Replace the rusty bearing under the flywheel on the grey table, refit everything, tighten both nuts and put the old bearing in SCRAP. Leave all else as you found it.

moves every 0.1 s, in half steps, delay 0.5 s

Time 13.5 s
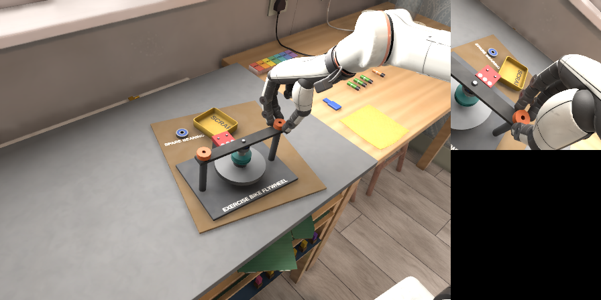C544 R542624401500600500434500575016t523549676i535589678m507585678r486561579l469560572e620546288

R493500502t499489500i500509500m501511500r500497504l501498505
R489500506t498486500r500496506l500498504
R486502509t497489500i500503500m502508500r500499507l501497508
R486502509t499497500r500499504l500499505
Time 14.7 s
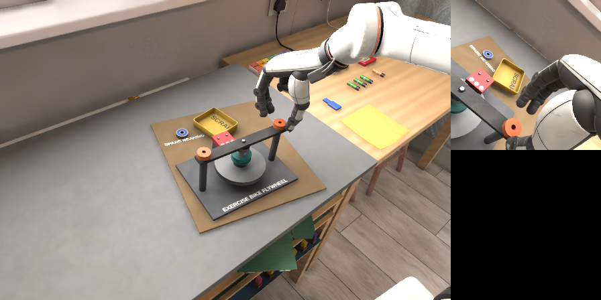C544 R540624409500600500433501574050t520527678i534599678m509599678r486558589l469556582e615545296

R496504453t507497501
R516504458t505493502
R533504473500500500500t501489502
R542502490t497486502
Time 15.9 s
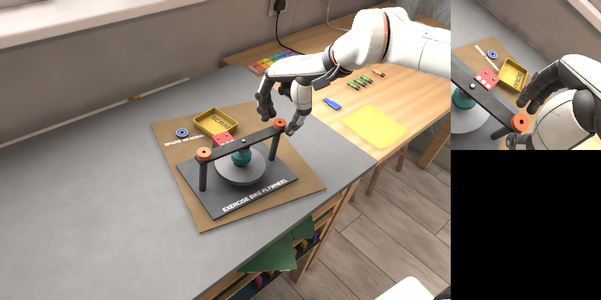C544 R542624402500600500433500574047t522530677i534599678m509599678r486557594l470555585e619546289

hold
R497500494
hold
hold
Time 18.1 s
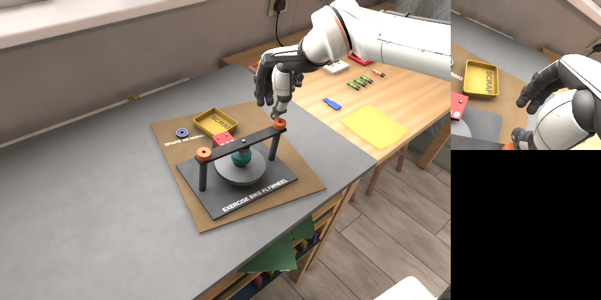C544 R536623413500600500476500597034t521544675i534599678m509599678r486557594l470555585e613545299

R517502467500502497500t487489501
R505498477499514499500t489496500
R499496489499528499500t497501500
R497498494499536499500t500504500
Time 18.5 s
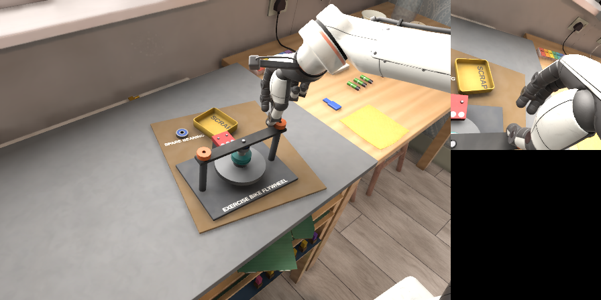C544 R539623406499600501492499600037t535540676i534599678m509599678r486557594l470555585e617545294

R496498496499538499500
R497500497499536499500t502503500
R498500496500540497500
R498502496499562499500
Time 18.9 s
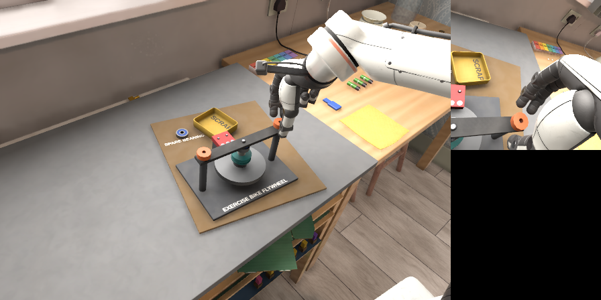C544 R542622402499600500503500600047t519530677i534599678m509599678r486557594l470555585e619545293

R498504496499586499500
R497504497499596499500
R497504497499600499500
R497504497497580497500
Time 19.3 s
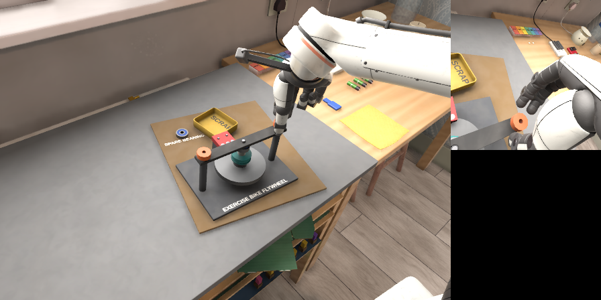C544 R541621402500600501532500595043t521534677i534599678m509599678r486557594l470555585e613545298

R497504497497548497500
R500502497499522499500
hold
hold
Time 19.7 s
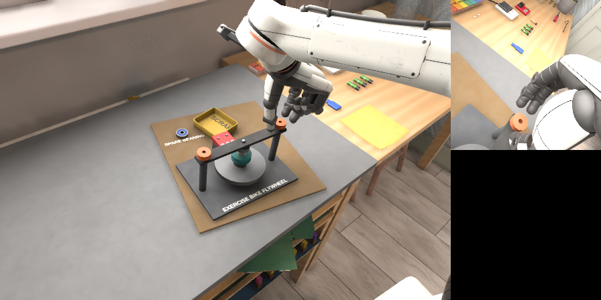C544 R541621402499600502585500552043t521535677i534599678m509599678r486557594l470555585e596548311

R500502497499500499500
hold
Rt500501500i500498500m500499500
R498504496t500506500i500494500m500494500
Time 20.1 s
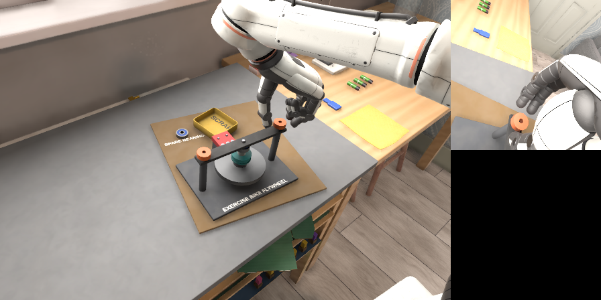C544 R541621402500600501595500532043t521535677i534599678m509599678r486557594l470555585e591551317

R498510496i500494500
R500510497t500506500i500494500m500494500
Rt500505500i500494500m500494500
Rt500505500i500494500m500494500
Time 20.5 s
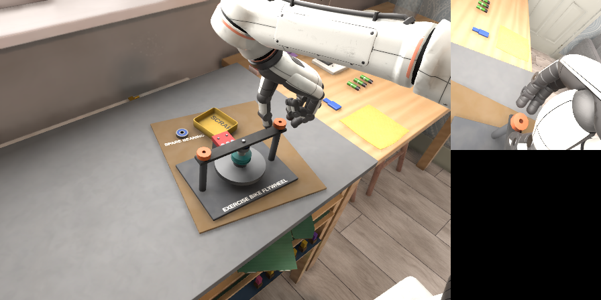C544 R541622402500600500595500532042t521535677i534598678m509599678r486557594l470555585e590551317

Rt500501500i500493500m500494500
Ri500493499m500494499
Ri500493499m500498499
Rt500508498i499498499m500498499r500500499
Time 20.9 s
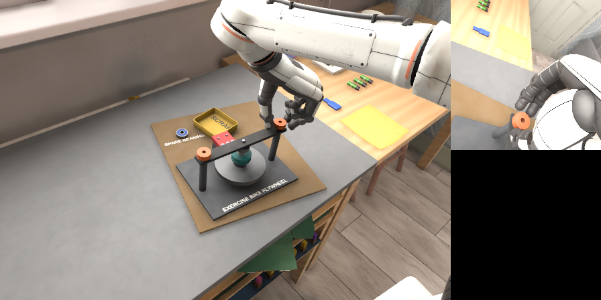C544 R541623402500600500595499532028t522542677i534591678m509591678r486557594l470555585e590551317

Rt501514497i499497499m500496498r500500496l500501497
Rt501517496i498495498m500494498l501500496
Rt501513497i499495498m500495498r500500496l501501496
Rr500500496l501501496
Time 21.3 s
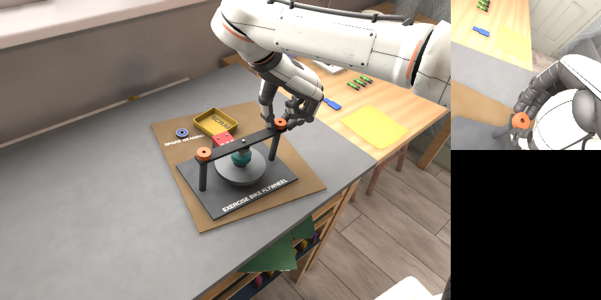C544 R542623402500600500595499532022t522541677i535584678m509586678r486557594l470555585e590551317

Ri499494498r500500496
Rr499500496l500501497
Rt501513496m499494497r499501496l500501497
Rr500501496l500501497
Rr500501496l500501497
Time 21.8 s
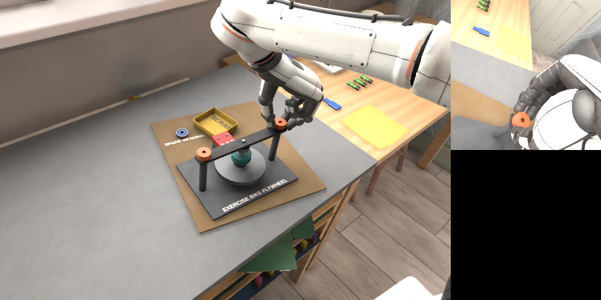C544 R541623402500600500595500532020t522544677i534585678m509586678r486557589l470556580e590551317

Rt501514496r500501497l500501497
R501500499m500495498r499502498
Ri498493498r499502498l500501498
Rt501516496m500494498
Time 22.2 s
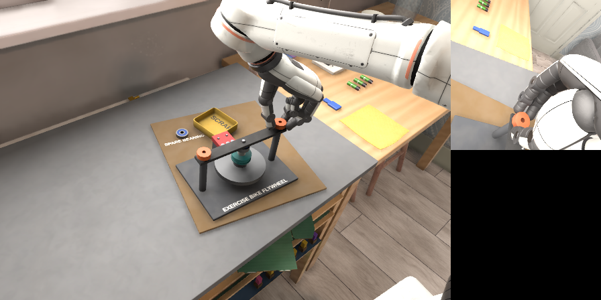C544 R541623402500600500595500532020t522544677i534585678m509586678r486557584l470558576e590551317

R500500497500496500500t501517496r500502499
R500500497500484500500i499493498r500502499
R500500497500466500500
R501500499500446500500
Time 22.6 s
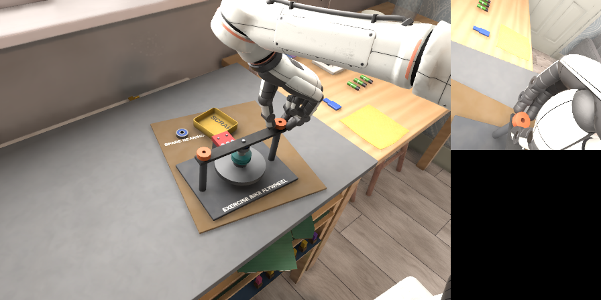C544 R541623402500600500595500532020t522544677i534584678m508585677r486559580l469559573e590551317

R501500499501430501500
R500500497501416501500
R500500497501406501500
R500500497503400500500
R500500497503400503500
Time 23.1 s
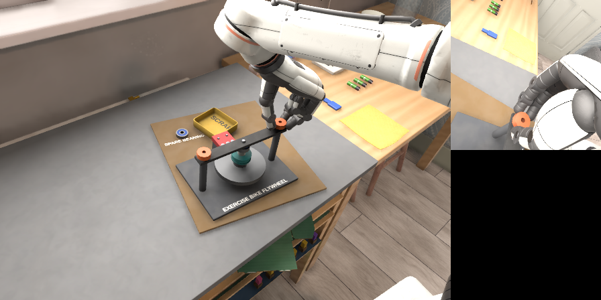C544 R541623402500600499588500548019t522544677i534584678m508585678r486561579l469560572e596549312

R500500497503414503500
R500500497503432503500
R500500497503442503500
R500500497503444503500
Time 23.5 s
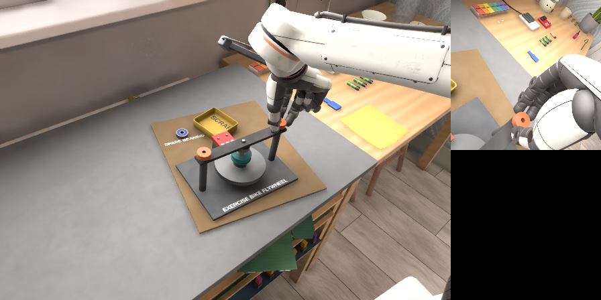C544 R541623402501600498541501591019t522544677i534584678m508585678r486561579l469560572e612545299

R500500497503446503500
R500500497500450503500
R500500497500452503500
R500500497501450501500
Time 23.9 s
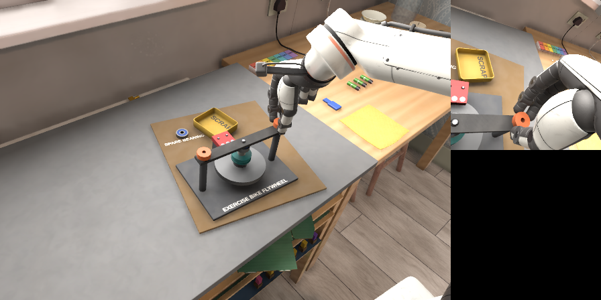C544 R541623402501600499482502598019t522544677i534584678m508585678r486561579l469560572e620546291

R500500497501450501500
R499500499500448503500
R499500499500448503500
R499498499501448501500
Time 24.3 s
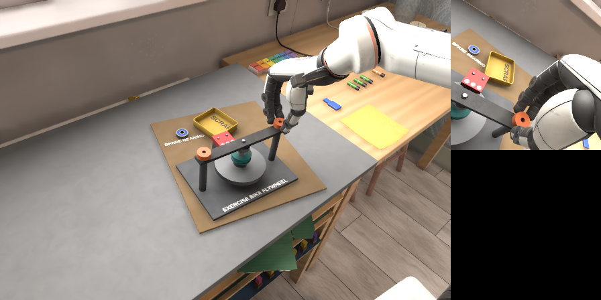C544 R541623402501600499445501584019t522545677i534585678m508585678r486561579l469560572e620546289

R499500499500444500500
R499500499499436501500
R499498499499430501500
R497500497500424500500
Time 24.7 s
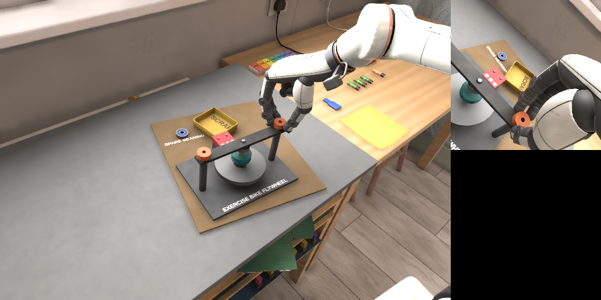C544 R541623402501600500418500557019t522545677i534585678m508585678r486561579l469560572e616545293

R497500497499418499500t499515495i498491497
R500500497497414500500
R499500499497432500500
R499500499496456499500
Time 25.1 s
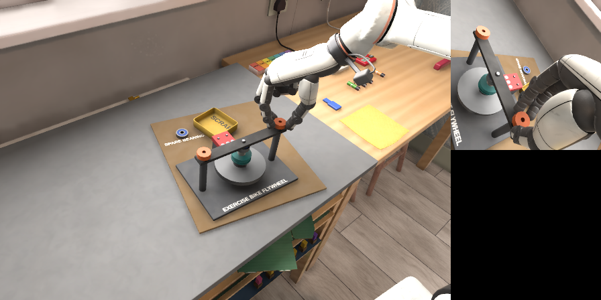C544 R541623402500600501401500516019t522545677i534585678m508586678r486561579l469560572e611546304

R497500497497478497500
hold
hold
hold
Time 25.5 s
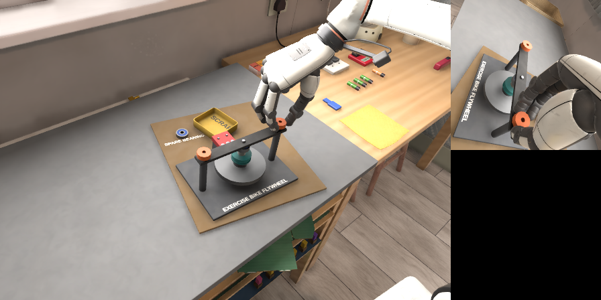C544 R541623402499600501410500457019t521545677i534585678m508586678r486561579l469560572e605549321

R500494497
R500490497
R500502497
R498502496
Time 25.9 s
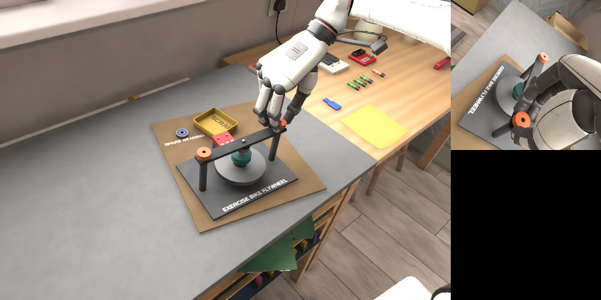C544 R541623402500600500417500445019t521545677i534585678m508586678r486561579l469560572e603550325

hold
hold
Rt502516496
hold
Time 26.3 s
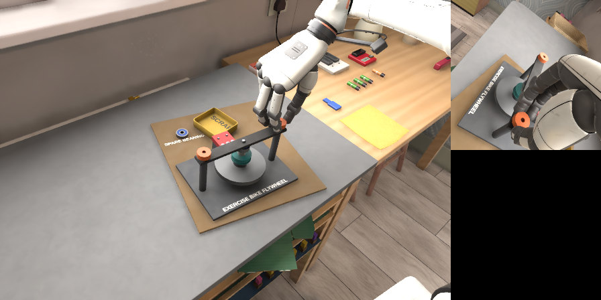C544 R541623402500600500416500445019t521545676i534585678m508586678r486561579l469560572e603551325

Rt501514496i498492497
R500500497t500506498i499497499m500497499
R503500500t499500500i500501500m500501500
R501500501500498500500t500499500i500501500
Rt500498500i500501500m500501500
R500500497500498500500t500497500i500501500m500501500
R500498497t500496500i500503500m500503500
R500498497500510500500t500491500i499511499m500511499r500498506l501498505
R500496497500526500500t500493500i499512499m500511499r500498505l500498504
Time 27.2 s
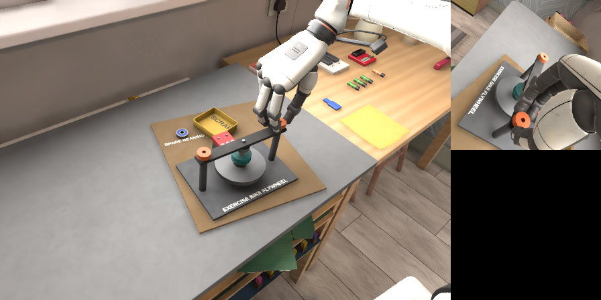C544 R541623402500600500417500445022t521544677i534587679m508587678r486561579l469560572e603551326

R500496494503534500500i499509499m500507499r500497509l501497508
R500498494503536500500t501499500i500502500r500500506l500499505
R500498497501536501500i500498500r500500505l500500505
R500498497501538501500r500500503l501500502
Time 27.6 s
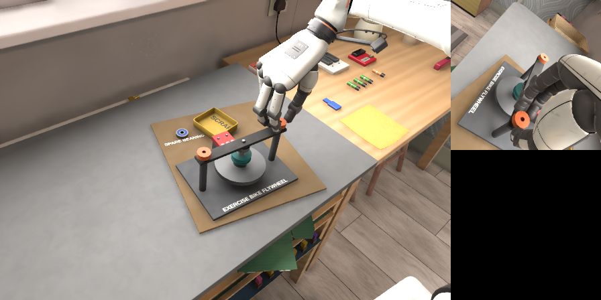C544 R541623402500600499417500444028t521540677i534590679m508590679r486561579l469560572e603551325

R500500497500550500500r500500503l501500502
R498500496500568500500r500499502l501500502
R500500494503576500500r500499502l500500502
R500498494504570501500l500499502
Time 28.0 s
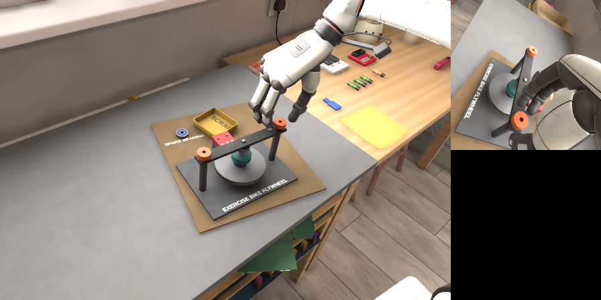C544 R542622402500600500406500467044t521534677i533600678m508599677r486559589l469557580e607548317

R498500496504562501500r500499501
R500500497503558500500l501499501
R500500494503556500500r500500501
R500500494503552500500
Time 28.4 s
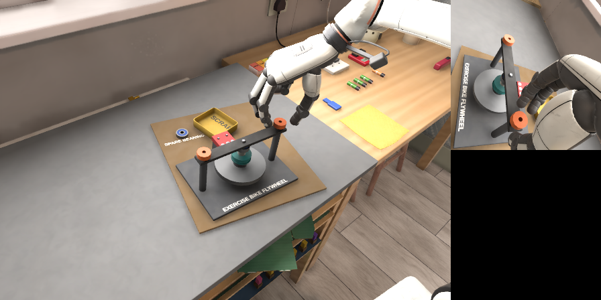C544 R541622402501600498400501509043t521534677i533598678m508599677r486558592l469557583e612546304

R498502496501550499500
R497502497501550499500
R497500494501550499500
R497500494501548499500
